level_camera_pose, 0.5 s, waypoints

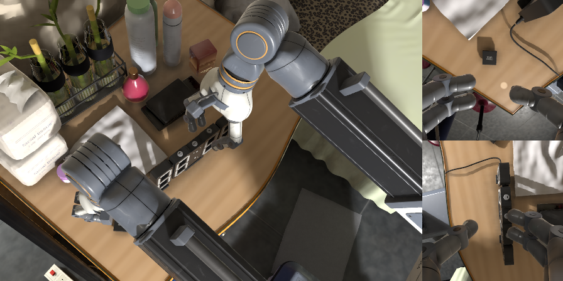R 55 686 319, -20 96 -17, -66 -1 75, 34, tips 0 -26 145, 12 25 146, -12 25 146. L -98 758 186, 0 100 0, 100 0 -6, 34, tips 0 26 129, 12 -25 130, -12 -25 130. Camera 1871, 8 91 40, 100 -9 0
R514671330480596483434499575034t500500500i500500500m500500500 L476689297500600500600500494034t500500500i500500500m500500500

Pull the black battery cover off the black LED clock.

done
